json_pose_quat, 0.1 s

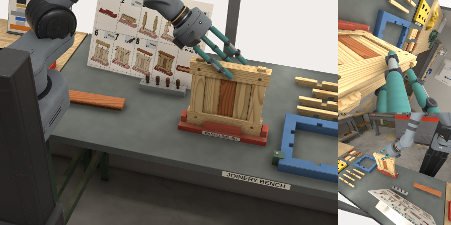R 426 -473 1053, 0 -78 -63, 87 -31 38, 49. Base. Camera -828 -593 1914, 74 18 -64, 26 -97 3
{"arm": {"position": [0.426, -0.473, 1.053], "rotation": [0.371, 0.780, 0.454, -0.216], "gripper": 0.049}, "base": [0.000, 0.000, 0.000]}

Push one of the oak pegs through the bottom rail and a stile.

{"arm": {"position": [0.429, -0.468, 1.084], "rotation": [0.368, 0.781, 0.455, -0.216], "gripper": 0.030}}
